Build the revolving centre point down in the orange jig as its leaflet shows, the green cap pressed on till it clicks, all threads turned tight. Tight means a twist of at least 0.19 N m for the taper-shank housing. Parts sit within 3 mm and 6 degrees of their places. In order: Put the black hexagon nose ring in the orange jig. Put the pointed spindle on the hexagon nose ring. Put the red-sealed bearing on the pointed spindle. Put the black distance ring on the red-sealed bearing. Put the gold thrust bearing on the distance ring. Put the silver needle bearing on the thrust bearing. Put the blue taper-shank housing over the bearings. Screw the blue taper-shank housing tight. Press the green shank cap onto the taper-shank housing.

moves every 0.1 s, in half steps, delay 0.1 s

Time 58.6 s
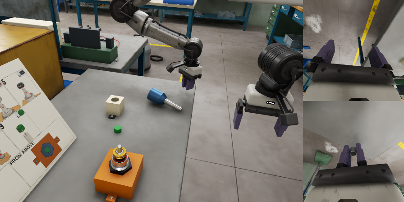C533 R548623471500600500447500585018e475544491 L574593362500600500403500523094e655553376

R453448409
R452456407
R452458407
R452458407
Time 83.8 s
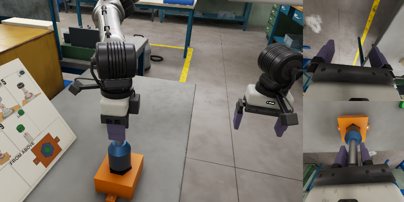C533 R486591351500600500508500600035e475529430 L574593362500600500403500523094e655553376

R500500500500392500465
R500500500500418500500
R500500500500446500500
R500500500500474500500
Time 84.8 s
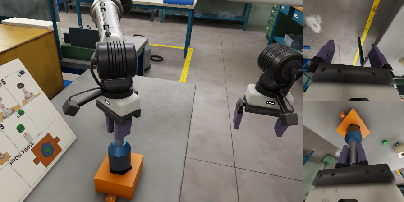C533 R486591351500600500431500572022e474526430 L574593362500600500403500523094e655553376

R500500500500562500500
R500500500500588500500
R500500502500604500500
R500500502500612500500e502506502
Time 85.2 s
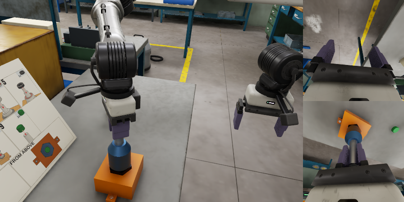C533 R486591351500600500462500593022e474527430 L574593362500600500403500523094e655553376

R500498502500614500500
R500498502500614500500
R500498502500614500500
R500498502500612498500
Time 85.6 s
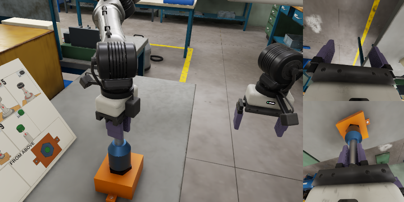C533 R486591351500600500542500591022e475530431 L574593362500600500403500523094e655553376

R500498502500612498500
R500498502500614498500
R500498502500614498500
R500498502500614498500e506510501
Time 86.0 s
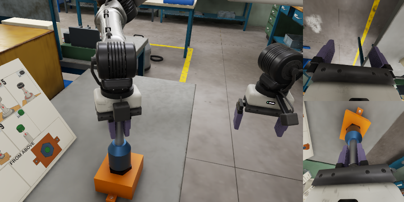C533 R485591351500600499598500521022e477533432 L574593362500600500403500523094e655553376

R500498502500614498500
R500498502500614498500
R500498500500612498500
R500498500500612498500
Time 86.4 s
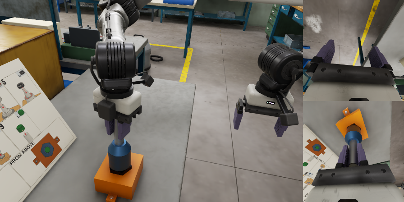C533 R485591351500600500582500443022e478536432 L574593362500600500403500523094e655553376

R502498500500614498500e508514501
R502498502500614500500
R502498502500614500500
R502498500500612498500
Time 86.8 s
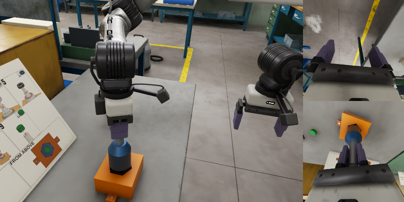C533 R485591351500600500514500401022e480539432 L574593362500600500403500523094e655553376

R502498500500612498500
R502498500500614498500
R502498500500612500500e514518502
R502498500500594500500
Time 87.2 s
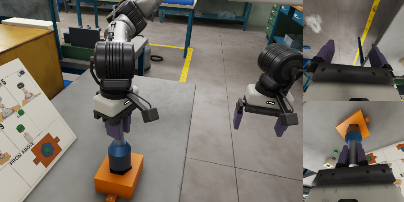C533 R485591351500600500437500422022e484544433 L574593362500600500403500523094e655553376

R500498500500574500513
R502496500500542500500
R500496500500516500500
hold
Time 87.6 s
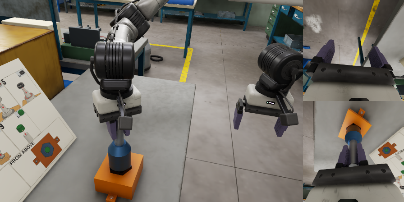C533 R485591351500600500410500457022e486547433 L574593362500600500403500523094e655553376

hold
R500500500
hold
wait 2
R500500500500472500500
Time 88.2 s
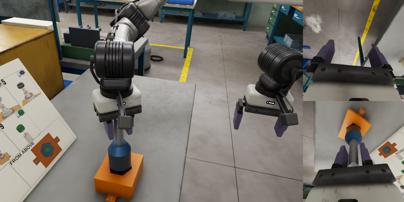C533 R485591351500600500410500457035e486547433 L574593362500600500403500523094e655553376

R500500500500442500500
R500500500500416500500
R500498500500402500500e482478502
R500500500500394500500
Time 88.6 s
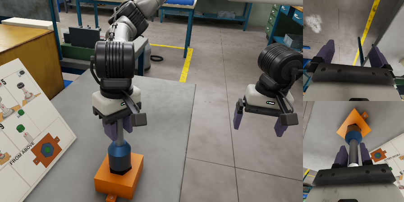C533 R485591351500600500431500428035e485545433 L574593362500600500403500523094e655553376

R500500500500394500500
R500500500500394500500
R500498500500394500500
R500498500500394500500
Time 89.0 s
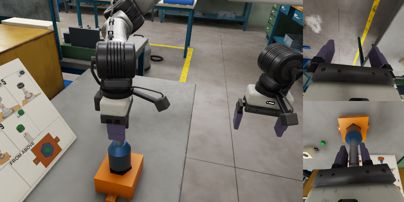C533 R486591351500600500491500400035e481541433 L574593362500600500403500523094e655553376

R500500500500392498500e486478498
R500500500500392500500
R498500500500394500500
R502500500500394500500
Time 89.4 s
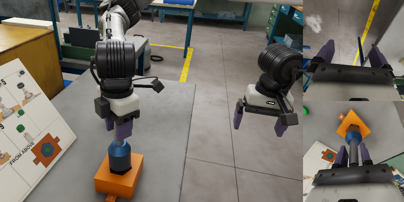C533 R485591351500600500570500429035e479537432 L574593362500600500403500523094e655553376

R502500500500392500500
R500500500500392500500
R498500500500394500500
R498500500500394500500e491480495
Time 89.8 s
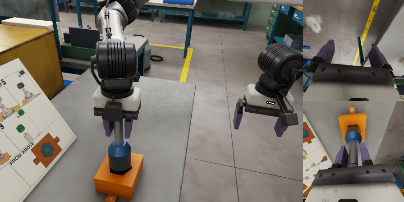C533 R486591351500600500600500498035e477534432 L574593362500600500403500523094e655553376

R500500500500394500500
R500498500500394500500
R502500500500394500500
R500500500500392502500
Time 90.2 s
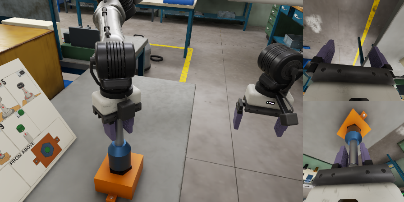C533 R485591351500600500573500568035e476531431 L574593362500600500403500523094e655553376

R500500500500392502500
R500498500500394500500
R500500500500394500500
R500500500500394500500
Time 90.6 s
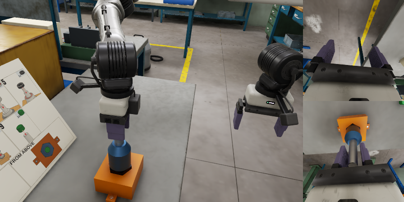C533 R486591351500600500505500600035e475528430 L574593362500600500403500523094e655553376

R500500500500398500466e495484495
R500500500500420500500
R498500500500448500500
R500500500500476500500
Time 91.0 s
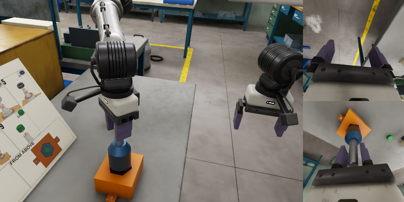C533 R485591351500600500439500580034e474526430 L574593362500600500403500523094e655553376

R500500500500492500500
hold
hold
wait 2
R500500500500530500500
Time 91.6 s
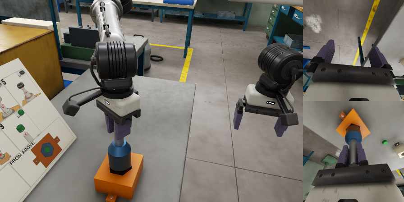C533 R486591351500600500431500572022e474526430 L574593362500600500403500523094e655553376

R500500500500562500500
R500500500500590500500
R500500502500604500500
R500500502500610500500
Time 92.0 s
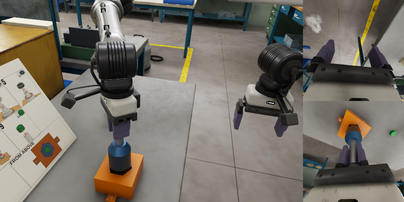C533 R486591351500600500455500589022e474527430 L574593362500600500403500523094e655553376

R500500502500612500500
R500498502500614498500e502506502
R500498502500614498500
R500498502500614500500
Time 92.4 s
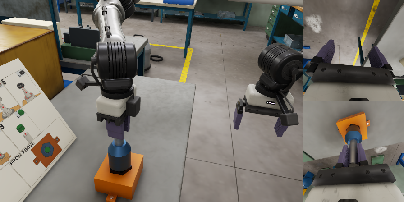C533 R486591351500600500542500591022e475530431 L574593362500600500403500523094e655553376

R500498502500614500500
R500498502500612498500
R500498502500612498500
R500498502500614498500
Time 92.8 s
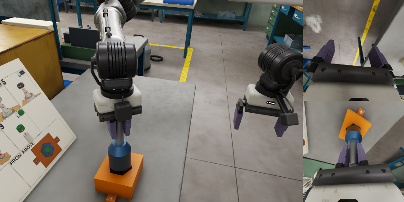C533 R486591351500600499591500541022e476532431 L574593362500600500403500523094e655553376

R500498502500614498500
R500498500500614498500e506510501
R500498500500614498500
R500498502500614498500
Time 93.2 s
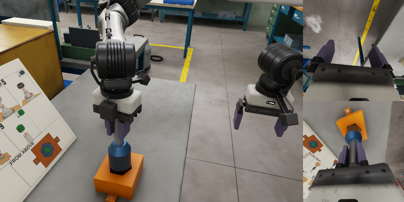C533 R485591351500600500588500452022e478536432 L574593362500600500403500523094e655553376

R502498502500612500500
R502498502500612500500
R500498500500614498500
R500498500500614498500e510514501
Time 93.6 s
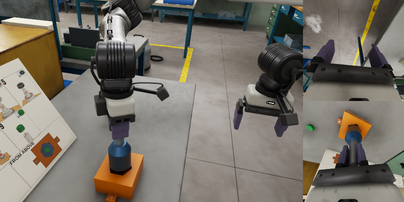C533 R485591351500600500525500403022e480539432 L574593362500600500403500523094e655553376

R502498500500612500500
R502498500500612500500
R502498500500610500500
R502498500500596500500
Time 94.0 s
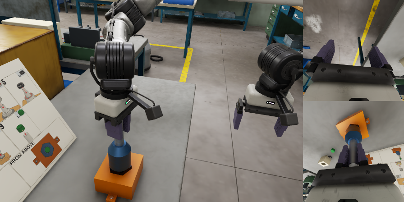C533 R485591351500600500446500416022e483543433 L574593362500600500403500523094e655553376

R500498500500574500513
R500498500498542500500
R500496500498516500500
hold
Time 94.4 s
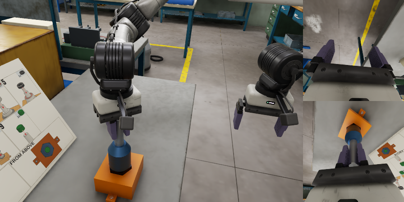C533 R485591351500600500410500455022e486547433 L574593362500600500403500523094e655553376

hold
hold
hold
hold
R500500500500472500500
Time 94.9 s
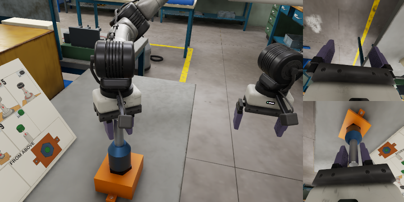C533 R485591351500600500410500456035e486547433 L574593362500600500403500523094e655553376

R500500500500442500500
R500500500500416500500e482478500
R500500500500402500500
R500500500500396500500
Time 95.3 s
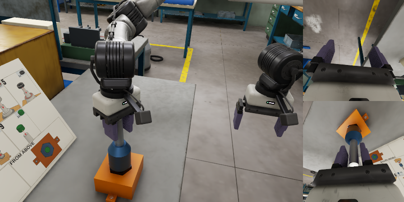C533 R486591351500600500438500421035e484544433 L574593362500600500403500523094e655553376

R500500500500394500500
R500500500500392500500
R500500500500392500500
R500500500500394500500
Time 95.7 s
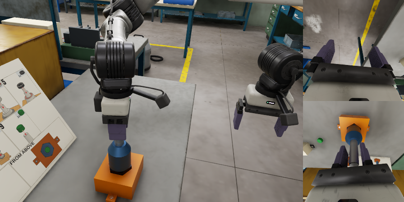C533 R485591351500600500510500401035e481541433 L574593362500600500403500523094e655553376

R502500500500394500500e486478496
R500498500500394500500
R498498500500394500500
R500500500500394500500
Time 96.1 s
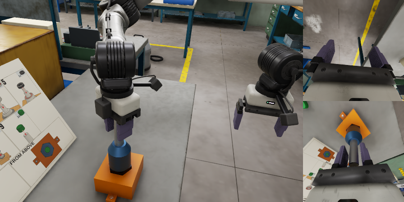C533 R485591351500600500570500429035e478536432 L574593362500600500403500523094e655553376

R500502500500392500500
R500500500500392500500
R500498500500394500500
R500500500500394500500
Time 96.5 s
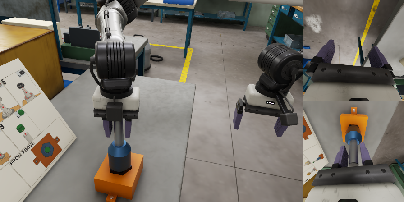C533 R485591351500600500600500498035e477534432 L574593362500600500403500523094e655553376

R500500500500392500500e492482497
R500500500500394500500
R500500500500394500500
R500500500500394500500
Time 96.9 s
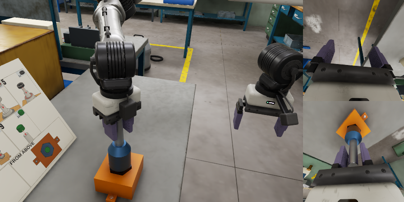C533 R485591351500600500566500575035e476530431 L574593362500600500403500523094e655553376

R500500500500392500500
R500498500498392500500
R500500500498394500500
R500500500500394500500e495484495
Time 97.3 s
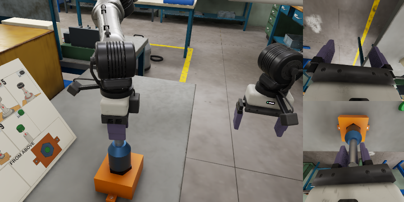C533 R485591351500600500495500600035e475528430 L574593362500600500403500523094e655553376

R500500500500398502465
R500498498500420502500
R500500502500448500500
R500500500500476500500
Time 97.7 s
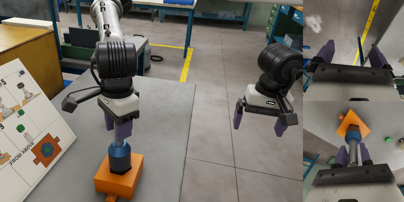C533 R485591351500600500436500577035e474526430 L574593362500600500403500523094e655553376

R500500500500492500500
hold
hold
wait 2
R500500500500530500500
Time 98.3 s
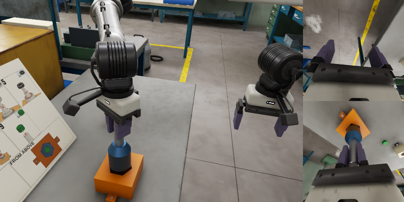C533 R486591351500600500431500572022e474526430 L574593362500600500403500523094e655553376

R500500500500562500500
R500500500500590500500
R500500500500604500500
R500500502500612498500e502506502
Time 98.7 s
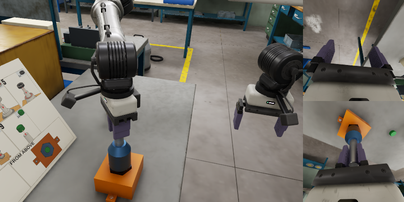C533 R486591351500600500463500593022e474527430 L574593362500600500403500523094e655553376

R498500502500614498500
R498500502500614500500
R500500502500612500500
R500500502500612500500
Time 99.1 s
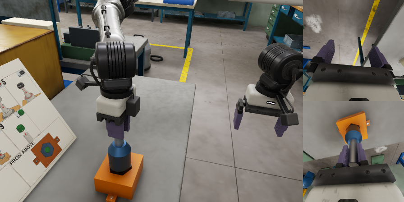C533 R486591351500600500542500591022e475529430 L574593362500600500403500523094e655553376

R500500502500614500500
R500500502500614500500
R500500502500614500500
R500500502500614498500e504510502
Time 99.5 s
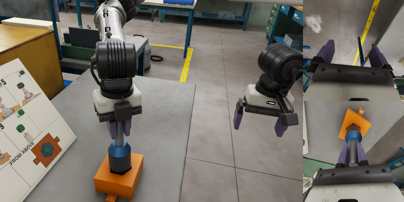C533 R486591351500600500595500531022e477532431 L574593362500600500403500523094e655553376

R500500502500612498500
R500500502500612498500
R502498502500614500500
R502498502500614500500
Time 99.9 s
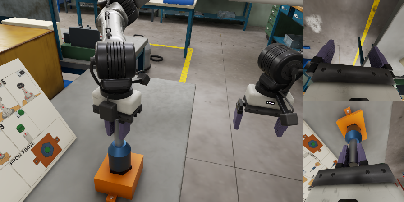C533 R485591351500600500588500452022e478535432 L574593362500600500403500523094e655553376

R502498502500614498500
R500498502500612498500e508514503
R502498502500612498500
R502498500500614500500
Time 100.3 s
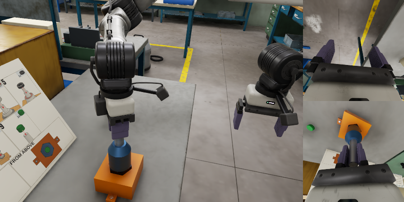C533 R485591351500600500525500403022e480539432 L574593362500600500403500523094e655553376

R502498500500614500500
R502498500500614498500
R502498500498610498500e514518502
R500498500500596500500
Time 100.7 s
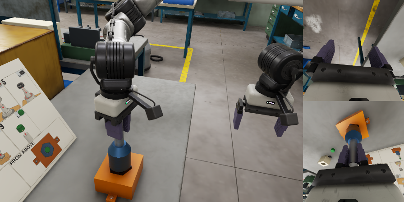C533 R485591351500600500447500415022e483543433 L574593362500600500403500523094e654553376

R500498502500576500500
R502498502500546500500
hold
hold
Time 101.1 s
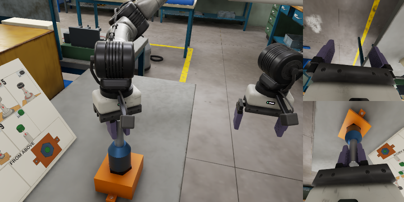C533 R485591351500600500411500454022e486546433 L574593362500600500403500523094e655553376

hold
R502500500500502500520
hold
hold
hold
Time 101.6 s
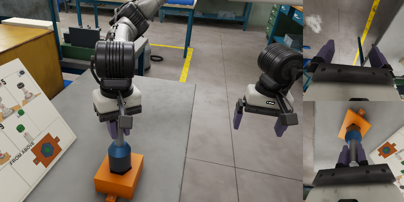C533 R485591351500600500410500456022e486546433 L574593362500600500403500523094e655553376

hold
hold
R498498500
hold
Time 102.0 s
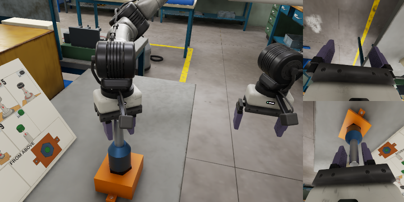C533 R486591351500600500410500456042e486546433 L574593362500600500403500523094e655553376

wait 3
R500494500
R500482500
R500458500500496500500
R500438502500492500500
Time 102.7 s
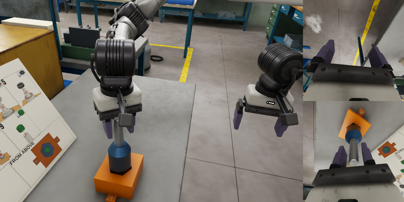C533 R485590351500600500410500456042e485546433 L574593362500600500403500523094e655553376

R499432510500488500500
R495444526502486500507e471478518
R491472557502482498500e461484551
R485500587500478498500
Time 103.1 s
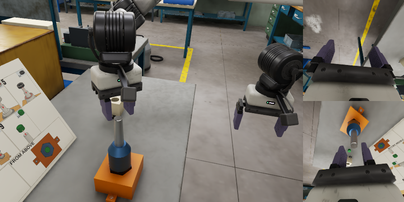C533 R485578352500600499413499451042e481542435 L574593362500600500403500523094e655553376

R482528605500476500500
R482546605500474500500
R485560599502474500500
R486568593500474500500
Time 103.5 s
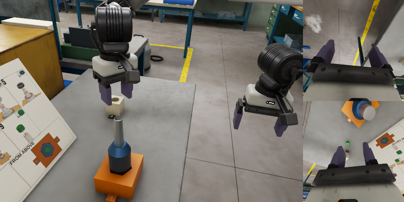C533 R482579370500600499422499437049e473541454 L574593362500600500403500523094e655553376

R487578587500476498500
R486584579500476498500
R487592567500474500500
R491598557500474500500e503504537
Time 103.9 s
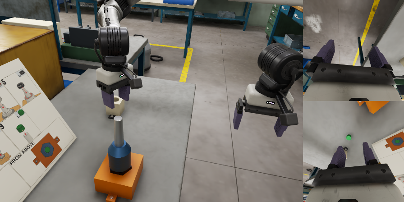C533 R479596391500600500437500423049e469539472 L574593362500600500403500523094e655553376

R495598542500478500500e510514519
R496588528500482500500
R498570514500488500500
R499552506
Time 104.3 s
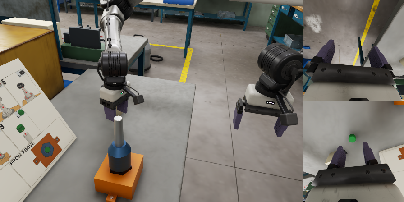C533 R477616401500600500450500413049e471541477 L574593362500600500403500523094e655553376

R500530502
R500514502
R498504500
hold
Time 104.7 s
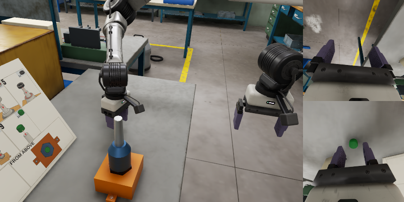C533 R477624402500600500452500412049e473545476 L574593362500600500403500523094e655553376

hold
hold
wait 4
R500508500
R500518500
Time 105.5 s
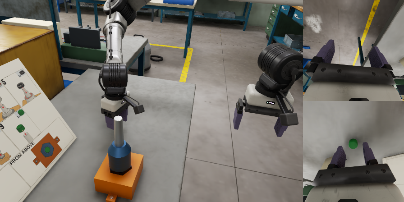C533 R477624401500600500452500412049e473545476 L574593362500600500403500523094e655553376

R502530502
R500536500500500500460
R500530502500500500460
R500518500500500500460
